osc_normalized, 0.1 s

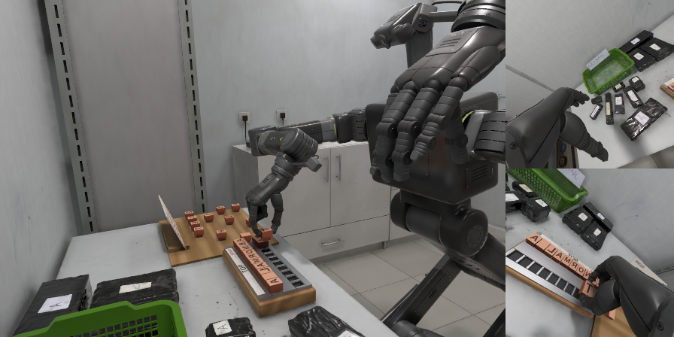R 505 -33 94, 0 0 -100, 100 -3 0, 13, tips 15 27 124, 16 65 125, 6 45 63, -10 41 57, -21 41 51. L 497 398 336, 0 0 -100, -100 0 0, 96, tips 15 12 123, 21 -106 124, 4 -106 125, -13 -107 122, -28 -104 102. Base. Camera 808 664 415, -36 -91 -21, -92 38 -5

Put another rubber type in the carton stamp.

[0.002, -0.006, -0.053, -0.001, 0.001, -0.007, 1.00, 0.000, 0.000, 0.000, 0.000, 0.000, 0.000, 0.000, 0.000, 0.000, 0.002, 0.011, -0.005, 0.000, 0.000, 0.000, 0.000, 0.002, -0.001, 0.000, 0.000, 0.000, -1.00, 0.000, 0.000, 0.000, 0.000, 0.000, 0.000, 0.000, 0.000, 0.000, 0.000, 0.000, 0.000, 0.000, 0.000, 0.000, 0.000, 0.000, 0.000]
